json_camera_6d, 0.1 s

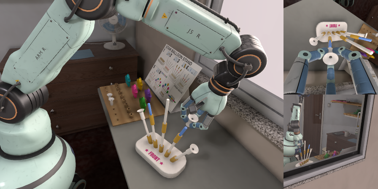R 157 82 565, -27 66 70, -19 -75 63, 11, tips 0 -15 146, 12 6 146, -11 6 146. Base. Camera 652, 3 -83 -56
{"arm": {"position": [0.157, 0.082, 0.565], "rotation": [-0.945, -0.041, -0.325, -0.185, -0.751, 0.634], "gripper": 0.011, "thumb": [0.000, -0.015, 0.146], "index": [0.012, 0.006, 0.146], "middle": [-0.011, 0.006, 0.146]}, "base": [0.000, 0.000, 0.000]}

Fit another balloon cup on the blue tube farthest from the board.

{"arm": {"position": [0.156, 0.086, 0.570], "rotation": [-0.935, -0.065, -0.348, -0.183, -0.752, 0.633], "gripper": 0.000, "thumb": [0.000, -0.005, 0.142], "index": [0.002, -0.001, 0.140], "middle": [-0.004, 0.000, 0.142]}, "base": [0.000, 0.000, 0.000]}
